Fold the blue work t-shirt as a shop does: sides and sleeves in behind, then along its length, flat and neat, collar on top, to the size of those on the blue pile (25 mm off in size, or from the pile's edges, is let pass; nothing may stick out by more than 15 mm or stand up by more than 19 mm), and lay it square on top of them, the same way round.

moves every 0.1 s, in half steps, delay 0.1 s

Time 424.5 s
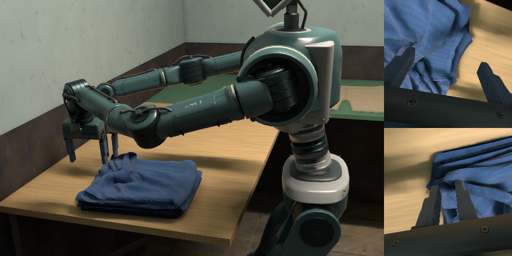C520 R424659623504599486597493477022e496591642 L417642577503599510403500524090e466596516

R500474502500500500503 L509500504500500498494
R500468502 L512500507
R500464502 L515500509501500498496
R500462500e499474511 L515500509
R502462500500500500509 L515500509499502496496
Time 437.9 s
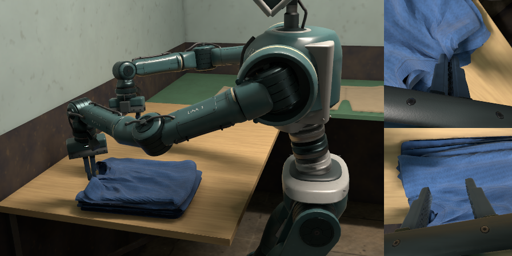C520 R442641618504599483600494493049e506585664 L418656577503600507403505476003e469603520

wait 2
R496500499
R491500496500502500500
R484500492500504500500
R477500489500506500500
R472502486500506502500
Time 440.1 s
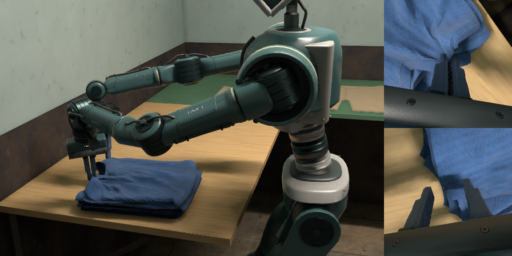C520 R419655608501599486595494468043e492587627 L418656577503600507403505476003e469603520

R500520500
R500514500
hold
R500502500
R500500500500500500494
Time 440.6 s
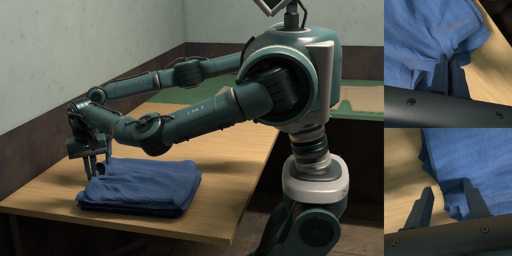C520 R419659608501599486595495468043e492590624 L418656577503600507403505476003e469603520

R500500500
hold
hold
R500500500500500500492
hold
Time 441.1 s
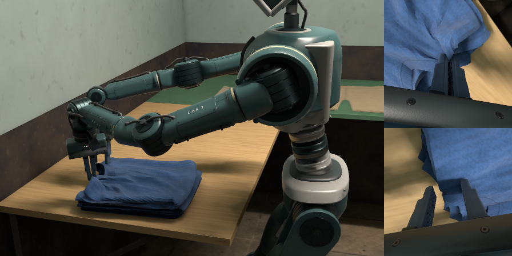C520 R419659608501599486595495468033e492590624 L418656577503600507403505476003e469603520

R500500500500500500492
hold
R500500500500500500492
hold
R500500500500500500494
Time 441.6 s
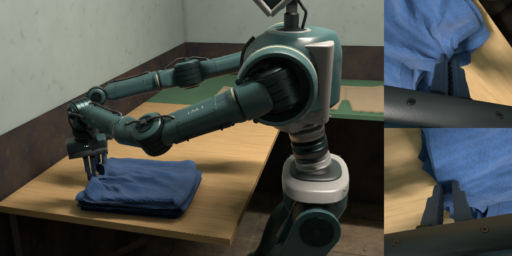C520 R419659608501599485595495468014e492590624 L418656577503600507403505476003e469603520

hold
R500500500500500500495
hold
hold
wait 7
R500492502 L498504500500498500509
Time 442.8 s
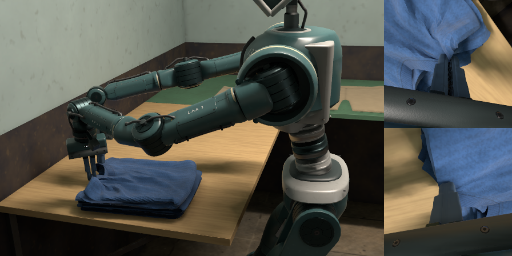C520 R419659608501599485595495468000e492590624 L418656577503600507403505476003e469603520

R500484502500502500510 L498508499500498500490
R500478502500502500507 L496512499500498500500
R502474501500502500506 L495514497500496502500
R504466501500502500500 L493514498
R505460503500504500508 L493514498500496500500
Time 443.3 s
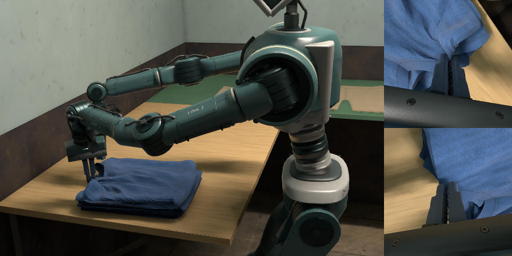C520 R419655608500599486594495467004e492588629 L417659577503600507404504474003e470603520

R509460502502508500500 L496512499
R512466499502510500513 L498510499500498500510
R514476497502516500500e506486533 L498506499500498500506
R517484492503520497511e506486525 L498502500500500500510
R522490488503522497500
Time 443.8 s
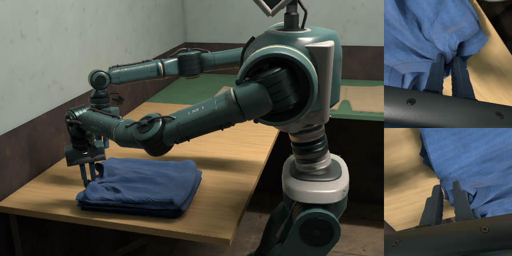C520 R421645608499599487591496459017e493584638 L416661577503600507404505472010e470603522

R527490485504524499506 L500500500500500500513
R531490484506524499500 L498498499
R533492482505524497505 L496496499
R535494477503524497500 L496488499
R537496476504524499505 L498480499500498500500
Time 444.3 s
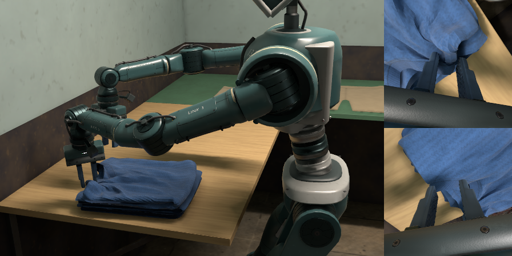C520 R429642604499600493578496438033e496583646 L415661577503600507404505472026e470603522

R539496474504524499500 L500470498500496500500
R539496474503524497506 L500462500500496500504
R538498472505524497500 L498452500500494500500e493478489
R538498472505524497505 L498448499500492500505
R536498472504522499500 L497458495498486500500
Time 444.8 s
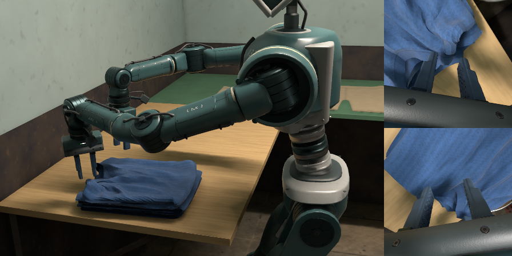C520 R440641596499600498563499422048e497582649 L415651576502600507405504468034e468599520

R534500473504522499504 L499474494498480500504
R533500473503524497500 L500488494498476500500
R530500470501524498503e496494493 L502494491498476500505
R527500469500524500500 L504498491498476499500
R526500465500524500504 L505498488496476499504
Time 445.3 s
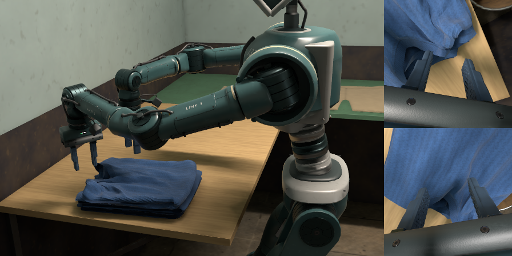C520 R448641589500600501544501410056e496582648 L415645574500600506413503450043e467598518

R528502462498524500500 L505500488496474501500
R527502460498524500503 L505500488498474500504
R525502459500524500500 L507498488498476499500
R524502457500524500503 L507498488496476499504
R524504457500524500500 L507500488496476501500
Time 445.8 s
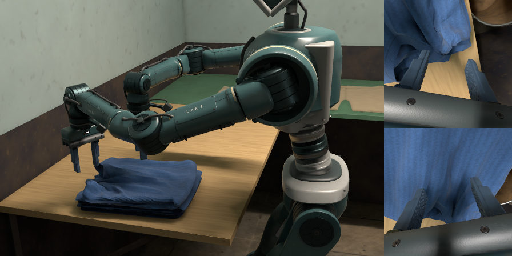C520 R455641580500600500525500403063e495583644 L416645572500600503426502433051e468600515

R524504457500524498504 L507500488498474500504
R524504455500524498500 L505500488498474500500
R523504453498524500503 L505500488498476499505
R521504453498524500500 L506502490498476499500
R521504453500522500503 L506504490498476500504
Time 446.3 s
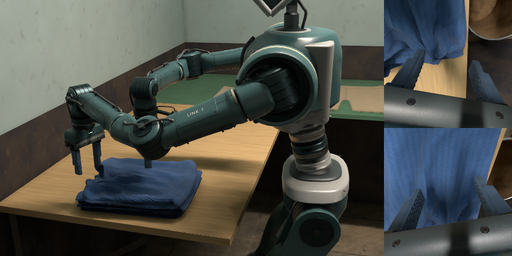C520 R462642566500600500500500400073e493586635 L418645568500600500445500416064e468603513

R520506456500520500500 L506506490500476500500
R519508460500520500500 L505508488500474500504
R516510465500518500500e495500472 L506510490500476500500
R513514468500514500500e498504474 L506510492500480500500e503506487
R510518473500510500500e501512477 L504508493500482500500
